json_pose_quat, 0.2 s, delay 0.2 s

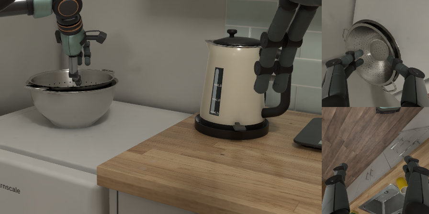R 657 -237 1162, 0 0 -100, 0 100 0, 126, tips 0 -75 146, 12 74 147, -12 74 147. L 528 627 1023, 19 54 -82, -28 -77 -57, 55, tips 0 37 145, 12 -35 146, -12 -35 146. Camera 401 -628 1271, 26 93 -27, 96 -26 2
{"right": {"position": [0.657, -0.237, 1.162], "rotation": [0.001, 0.000, -1.000, 0.000], "gripper": 0.126, "thumb": [0.000, -0.075, 0.146], "index": [0.012, 0.074, 0.147], "middle": [-0.012, 0.074, 0.147]}, "left": {"position": [0.528, 0.627, 1.023], "rotation": [0.296, -0.939, 0.167, -0.051], "gripper": 0.055, "thumb": [0.000, 0.037, 0.145], "index": [0.012, -0.035, 0.146], "middle": [-0.012, -0.035, 0.146]}}

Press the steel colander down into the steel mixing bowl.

{"right": {"rotation": [0.000, 0.000, -1.000, 0.000]}, "left": {"position": [0.517, 0.595, 1.074], "rotation": [0.297, -0.939, 0.167, -0.052], "gripper": 0.056}}
